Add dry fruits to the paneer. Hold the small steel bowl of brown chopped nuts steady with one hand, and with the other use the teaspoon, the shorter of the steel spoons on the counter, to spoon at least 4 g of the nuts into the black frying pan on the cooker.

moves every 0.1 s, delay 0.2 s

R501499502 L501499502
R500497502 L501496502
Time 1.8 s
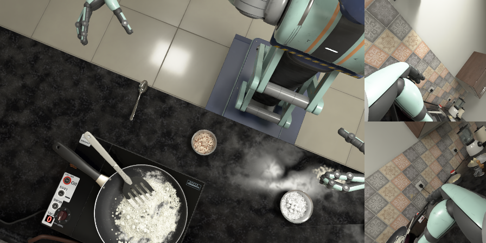C580 R458712342522524406403495476096t515488623i521606624m504606625r487607622e517761434 L591693266411512543545530584096t515512623i521394624m504394625r487393622e671773269

R500490502e492487498 L500490502e498493501
R500482502e493478498 L500482501e498484502
R501475502e492471498 L501474501e498477501
R501473502e490471498 L501472502e498475498
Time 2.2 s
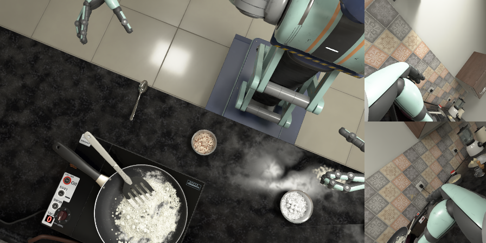C580 R458707342522524406403495476096t515488623i521606624m504606625r487607622e517757434 L590689266411512543545530584096t515512623i521394624m504394625r487393622e671769269

R500475502e490472498 L501474502e498477499
R500478501e492473498 L501477502e498480501
R500480501e493474499 L501479502e498482503
R500482502e494476498 L501481502e499484505
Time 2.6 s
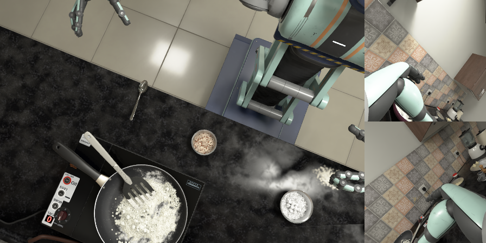C580 R458698342522524406403495476096t515488623i521606624m504606625r487607622e516749434 L591679266411512543545530584096t515512623i521394624m504394625r487393622e671760268

R500488502e496481498 L501487502e500489508
R501495502
hold
L500500501
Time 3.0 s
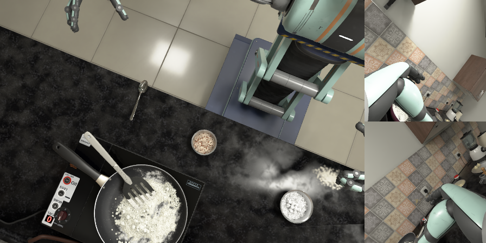C580 R458691342522524406403495476096t515488623i521606624m504606625r487607622e517740434 L591672266411512543545530584096t515512623i521394624m504394625r487393622e671752269

hold
hold
hold
Ri498500500m500487500r500495501
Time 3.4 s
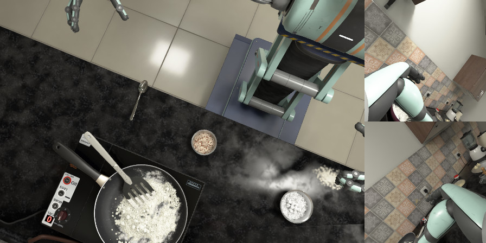C580 R458692342522524406403495476096t515488623i521606624m504606625r487607622e518740434 L591673266411512543545530584096t515512623i521394624m504394625r487393622e671753270

Ri496500500m500461491r500472499
Ri495500500m501444468r501440477
Rm502455454r502442452
R500499502i498500500m502478461r505469452
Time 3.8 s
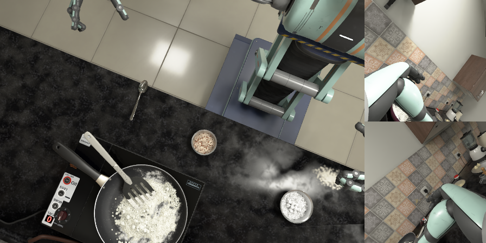C580 R458692342522524406403495476088t515488623i518605624m504577621r487587622e518740434 L591673266411512543545530584096t515512623i521394624m504394625r487393622e671753270

Rr502493469
hold
Rm500500498r500500495
hold
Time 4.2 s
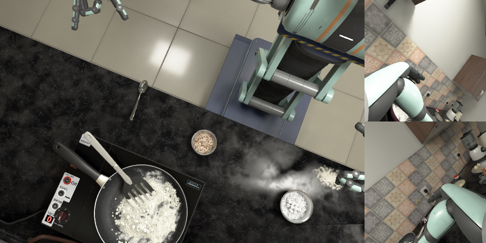C580 R458692342522524406403495476071t515488623i515605624m506543575r490540569e518740434 L591673266411512543545530584096t515512623i521394624m504394625r487393622e671753270

Li501500500r500505501
Lm501500500r500528499
Li502500500m502500500r501560478
Lr502558452
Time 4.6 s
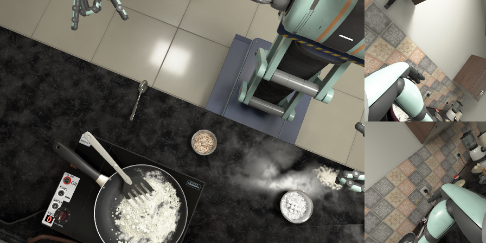C580 R458692342522524406403495476072t515488623i515606624m506544575r490541567e518740434 L591673266411512543545530584096t515512623i522395624m504394625r487397622e671753270

Lr505533448
Lr502508471
Lr500501491
Lr500499496
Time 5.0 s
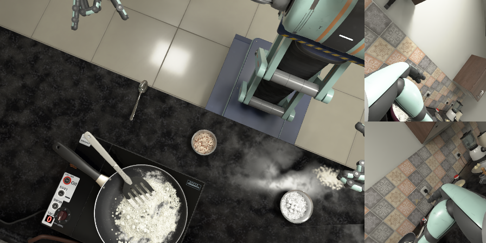C580 R458692342522524406403495476072t515488623i515606624m506544575r490541567e518740434 L591673266411512543545530584096t515512623i523394624m506394625r490460572e671753270

R500501500500497502500t500503501i500498501 L498502502t500497501i500504501m500503500
R500507497500491505500t500506502i500494502 L492509503500500498500m500501500
R500513493499486508500t500509501i500491501 L487516505500500496500t500485504i500510503m500508501r500500498
R500516491499484509500t500510501i500490501 L484519505500500495500t500499500i501500500m500502500r500501500
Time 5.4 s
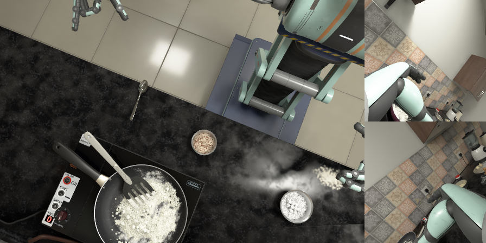C580 R458692341525525406404493472069t515489623i515604624m506544575r490541567e517741433 L590674266411513543545530584096t515511623i523397625m506395625r490460566e671753270

R500516491500484509500t500510499i500490498 L484520505500500495500t500501500
R501515492500483509500t500509495i500491493 L484520504499500495500i500497499r500500501
R501514492500483509500t500510489i500491488 L485519504499500495500
R501514491500484509500t500510485i500491485 L485519505500501496500
